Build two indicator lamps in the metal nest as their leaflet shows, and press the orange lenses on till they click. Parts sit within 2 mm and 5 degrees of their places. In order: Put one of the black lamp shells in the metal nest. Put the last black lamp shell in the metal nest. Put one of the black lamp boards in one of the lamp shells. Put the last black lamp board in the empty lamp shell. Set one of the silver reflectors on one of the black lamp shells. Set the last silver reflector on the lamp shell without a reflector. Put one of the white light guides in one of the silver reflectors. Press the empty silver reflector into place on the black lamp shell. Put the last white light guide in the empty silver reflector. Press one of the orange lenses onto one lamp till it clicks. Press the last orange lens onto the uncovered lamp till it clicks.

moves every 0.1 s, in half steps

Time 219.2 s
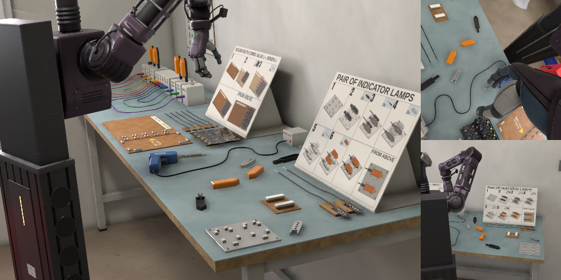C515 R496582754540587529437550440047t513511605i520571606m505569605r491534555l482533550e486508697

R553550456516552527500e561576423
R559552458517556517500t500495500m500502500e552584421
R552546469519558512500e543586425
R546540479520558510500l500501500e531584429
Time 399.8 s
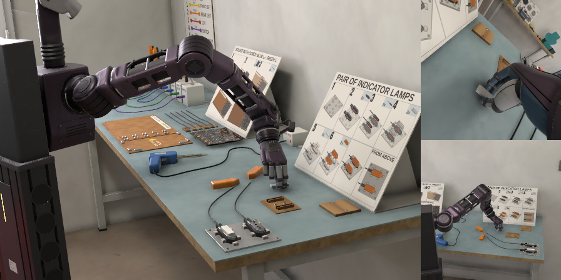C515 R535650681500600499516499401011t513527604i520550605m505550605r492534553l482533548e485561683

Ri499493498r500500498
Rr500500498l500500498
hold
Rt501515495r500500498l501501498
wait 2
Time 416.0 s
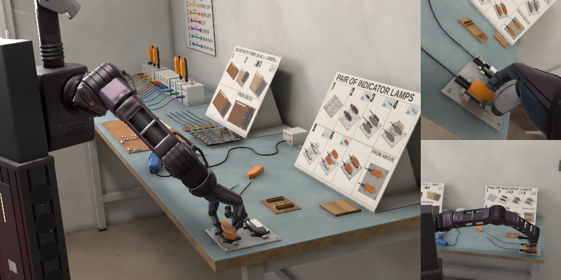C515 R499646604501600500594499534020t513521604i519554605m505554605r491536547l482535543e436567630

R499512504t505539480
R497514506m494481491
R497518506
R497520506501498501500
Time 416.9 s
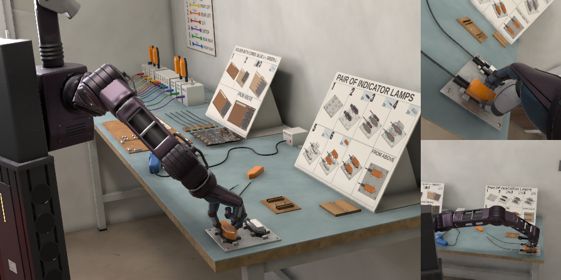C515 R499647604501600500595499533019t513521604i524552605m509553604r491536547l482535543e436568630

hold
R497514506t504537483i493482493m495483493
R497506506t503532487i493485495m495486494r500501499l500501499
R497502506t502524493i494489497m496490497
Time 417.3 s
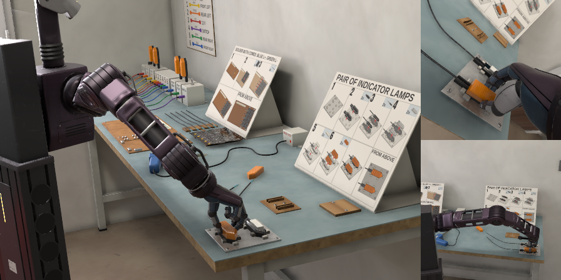C515 R499647604501600500594499533020t511521604i521553605m505554605r491536546l481536542e436567630

R497500503t503519495i497490497m499491497
R499500501
R499500501
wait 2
Rt501510498i499495499m499495499
R499498501t500499500i500499500m500499500
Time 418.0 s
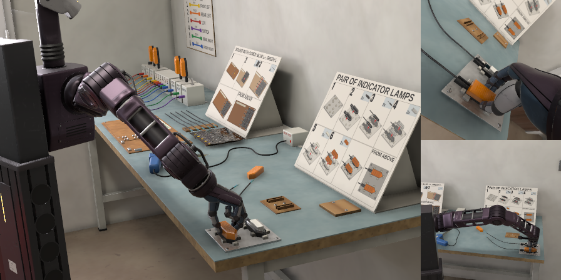C515 R499647604501600500594499534021t511520605i521553606m506554605r491537546l481536542e436567630

R499496501t500498500i500502500m500502500
R500494503t500496500i500504500m500504500
R502476507t500491499i500512499m500511499r500499502l500499502
R509458511499502499500t501489499i499515499m500514499r500499503
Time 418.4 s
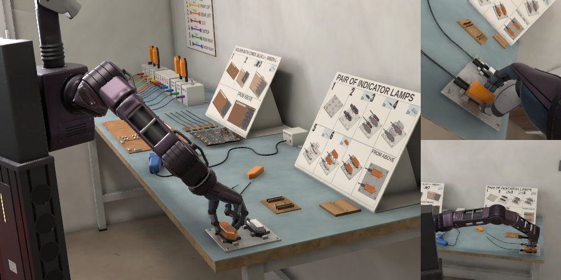C515 R499644604501600500594499534032t511515605i521559606m506560605r491536546l481536542e435565631

R527444527497506497500t501493500i499511500m500510500r500498506l500498503
R548438545494508495500i499505500r500499503l501498505
R569448567492512491500r500499505l501499503
R580464585492514488500r500499504l501498503
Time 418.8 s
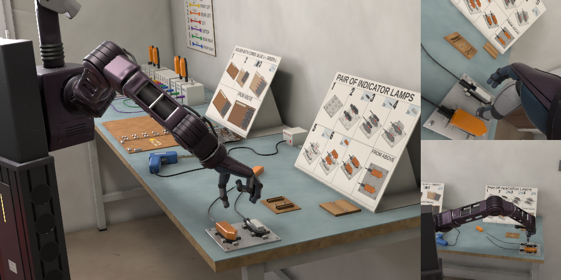C515 R509633613505600496596497528049t512508604i520570605m506570605r491534552l482533547e438554636

R582480597492516485500t500501500l501499502
R575490602495518482500
R569496609499522480500r500500501l500500501
R559498614500526482500
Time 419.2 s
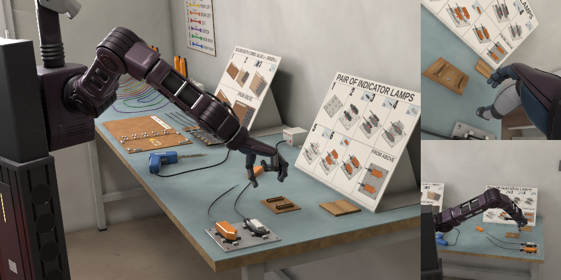C515 R526630634516598491598486514049t512509604i520570605m506570605r491534555l482532549e445548642

R548500621505530486500
R535500625509530490500l500501501e552494538
R521500623512530495500
R510500624513530498500
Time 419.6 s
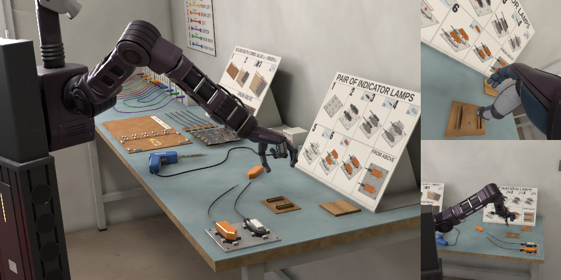C515 R534630661521598492597479491048t512509604i520570605m506570605r492534555l482533550e456546650

R496498628513530504500
R486498627515526510500e547500547
R474502625512522513500e545502548
R466506622509516514500e545508548
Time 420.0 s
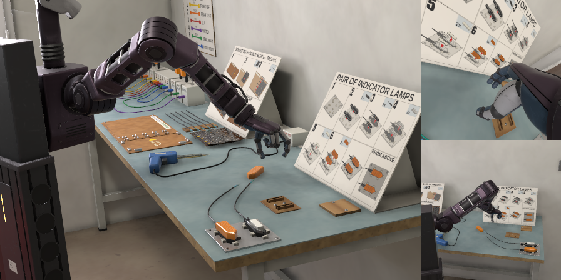C515 R531630688513599498594487469048t512509604i520570605m506570605r492534555l482533550e466546660

R461516613506514514500e546510554
R459526600504514514500e546512563
R465536578502512513500e542516559
R472540555502508510500e535518550
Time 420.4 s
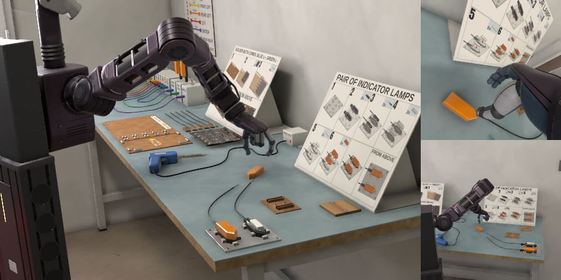C515 R523635708504600499591496460048t512509604i520570605m506570605r492534555l482533550e476549674

R483540531502506507500
R492534515
R497518506
R499504501
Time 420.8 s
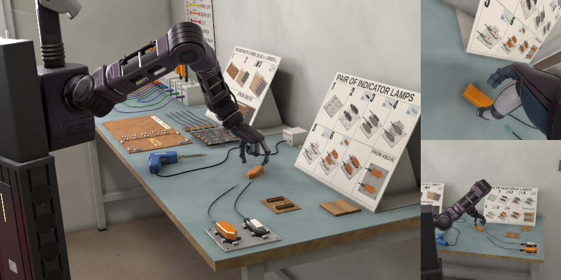C515 R520643714499600500590500456048t512509604i520570605m506570605r492534555l482533550e480552679

hold
hold
hold
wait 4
R499508499t500505500i500495500m499495500
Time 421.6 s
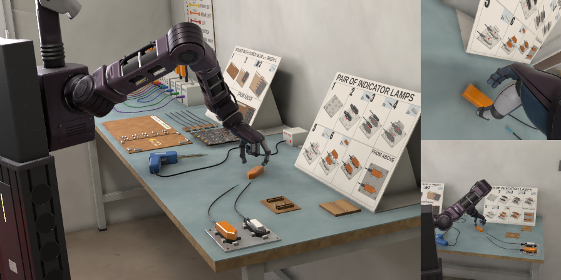C515 R520643714500600500590500456048t512509604i520570605m506570605r492534555l482533550e480552679

R497516497499500499500
R499522499t500505500i500495500m500495500
R499522501t500504500i500495500m500495500
R499520501t500504500i500495500m500495500
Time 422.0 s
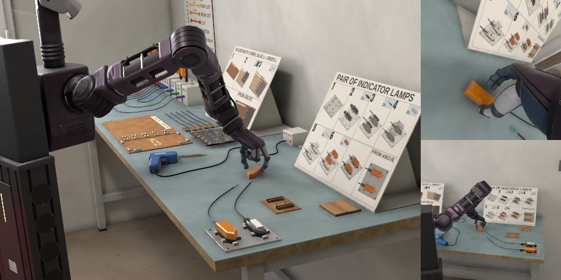C515 R520647714500600499590500456038t512514604i520565605m505564605r492534555l482533550e482555680

R497516500t500504500i500495500m500495500
R497510500t500504500i500495500m500495500
R497506500t500504500i500495500m500495500
Rt500504500i500495500m500495500
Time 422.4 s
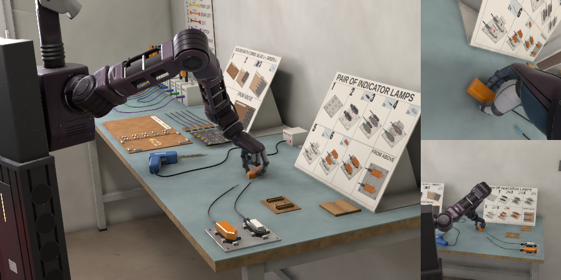C515 R520650714500600499590500456026t512519605i520557605m505557605r492534555l482533550e483557681

Rt500505500i500495500m500495500
Rt500501500i500499500m500499500
Rt501508498i499497499m500497498r500500499
R499496501t501515496i499494498m500494497r500500498l501500498
R499490501t502519494i499491497m500491496r500500497
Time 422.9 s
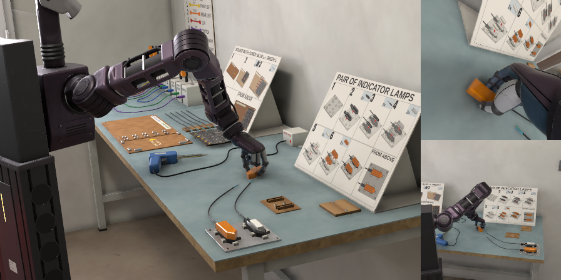C515 R520650714500600499590500456022t513521604i520555605m505555605r492534555l482533550e483557681

R499474499l501500498
R498458493t502518495m499490497r500500498l501500498
R496440478501496496500i498491498r500500498e465464458
R495428455500490492500r500500498l500500498e450460436
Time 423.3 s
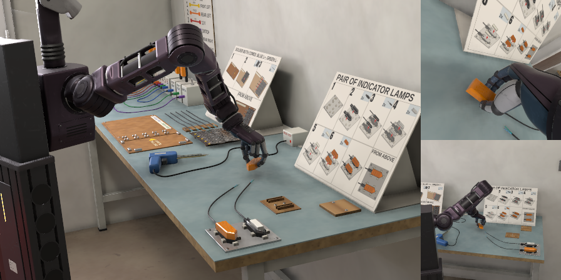C515 R520642711501600500590499457021t513521604i520555605m505555605r492533552l483533547e478552676

R493432424498484487500e433462416
R490450400496480483500t501518495i499491497m500491496r500500498l500500498e420464415
R489470389492478482500e419470428
R489484380489478485500e422474441
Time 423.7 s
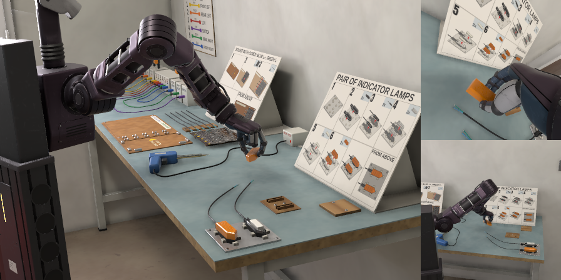C515 R519630691513599498595487471021t513521604i520554605m505554605r492533550l482533545e462544658

R490494379488476489500r500501498l500501499e426480450
R490498379487472494500e431490454
R492500377486470498500e435498458
R492500377485470502500
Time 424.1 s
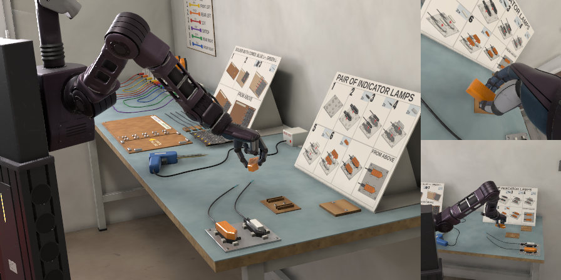C515 R518630668519598494598480490021t513521604i520554605m506554605r492534548l482534544e446541648

R493500379486470506500r500501499l500501499
R493500379491470510500
R492502377496474513500
R493504379499478516500
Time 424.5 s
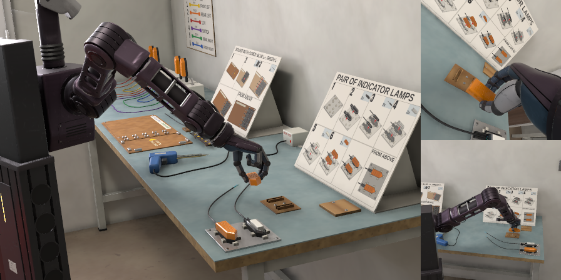C515 R516630637515599491598487516021t513521604i520554605m506554605r492535547l482535543e437546640

R495512388502480515500r499501500
R497520401507482517500
R497530422508484515500
R498538442508488512500
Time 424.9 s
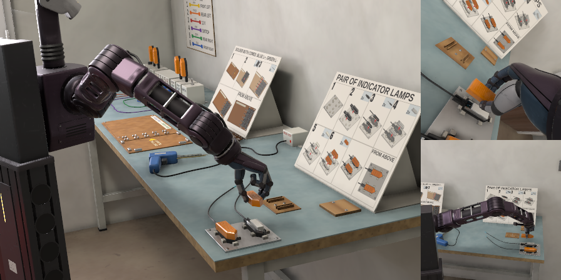C515 R515635615504600497595497530021t513521604i520554605m506554605r491536547l482535543e441559634

R501536469505492507500
R501528490500494503500
R499516499499498501500
hold
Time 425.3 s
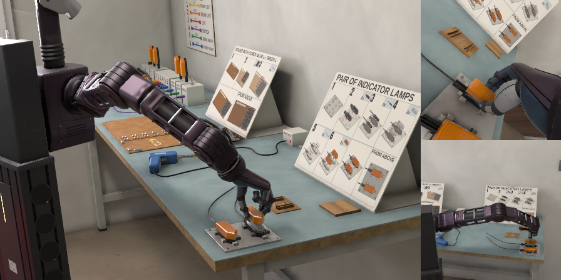C515 R515641610500600500594500534021t513521604i520554605m506554605r491536547l482535543e445567633

hold
hold
R500498503
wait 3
R502500504
R503504503501498499500
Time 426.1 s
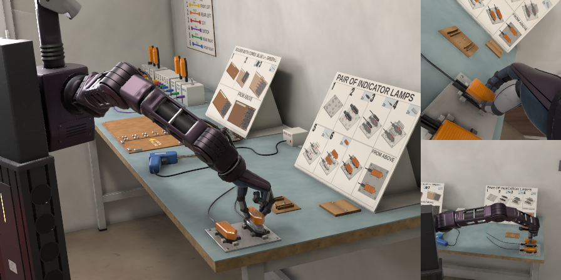C515 R515642610500600500594500534021t513521604i520554605m506554605r491536547l482535543e445567634

R503508500
R501510501
R500508503499500499500
R499508504
